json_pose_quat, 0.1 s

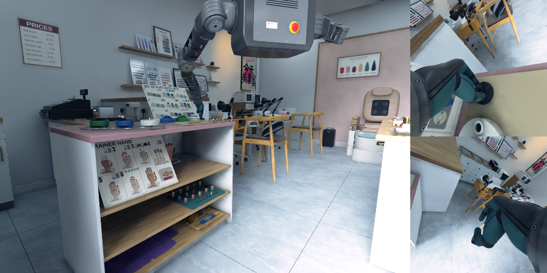R 544 -333 1260, 1 0 -100, 100 -1 1, 11, tips 17 29 107, 17 65 108, 7 44 74, -10 40 66. L 716 150 829, 0 0 -100, -90 43 0, 4, tips 15 -32 124, 16 -57 126, 6 -44 67, -10 -40 58. Base. Camera -900 531 916, 96 -25 -15, -25 -97 0
{"right": {"position": [0.544, -0.333, 1.260], "rotation": [0.002, 0.710, 0.704, 0.002], "gripper": 0.011, "thumb": [0.017, 0.029, 0.107], "index": [0.017, 0.065, 0.108], "middle": [0.007, 0.044, 0.074], "ring": [-0.010, 0.040, 0.066]}, "left": {"position": [0.716, 0.150, 0.829], "rotation": [0.001, -0.534, 0.846, 0.002], "gripper": 0.004, "thumb": [0.015, -0.032, 0.124], "index": [0.016, -0.057, 0.126], "middle": [0.006, -0.044, 0.067], "ring": [-0.010, -0.040, 0.058]}, "base": [0.000, 0.000, 0.000]}

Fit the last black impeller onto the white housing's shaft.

{"right": {"thumb": [0.017, 0.028, 0.107], "index": [0.018, 0.065, 0.108], "middle": [0.007, 0.044, 0.073], "ring": [-0.010, 0.040, 0.065]}, "left": {"position": [0.716, 0.151, 0.848], "gripper": 0.000, "thumb": [0.016, -0.041, 0.122], "index": [0.017, -0.049, 0.123], "middle": [0.006, -0.044, 0.064], "ring": [-0.010, -0.041, 0.057]}}
